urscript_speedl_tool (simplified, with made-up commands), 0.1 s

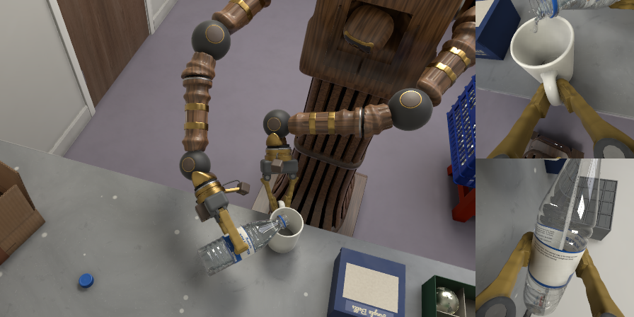R 37 777 354, 49 31 -82, 6 -94 -32, 56. L 146 829 486, 7 67 -74, -99 0 -10, 6. Camera 888, 4 79 61, 100 -5 0

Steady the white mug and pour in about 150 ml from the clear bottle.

right: speedl(in_tool([0.001, 0.015, 0.004, 0.00, -0.01, -0.13]), a=5)
right: rq_move(117)
left: speedl(in_tool([0.000, 0.000, 0.000, 0.00, 0.00, 0.00]), a=5)
left: rq_move(243)
